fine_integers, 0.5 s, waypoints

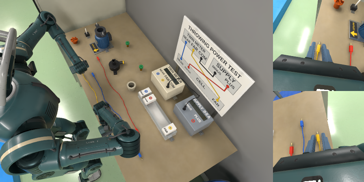R 319 -207 54, 3 -71 -71, -100 -4 -1, 21. L 301 383 50, -3 71 -70, 100 5 0, 21. Base. Camera 287 -506 1031, 23 46 -85, 88 -47 -1
31945,-20731,5440,17959,-17344,7504,2075,30142,38302,5046,-17102,-17885,-7140,2088,0,0,0

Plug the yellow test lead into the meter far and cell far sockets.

32689,-21547,1562,17969,-17358,7488,2075,30785,38393,1591,-17275,-17805,-7118,2088,1,4,-1
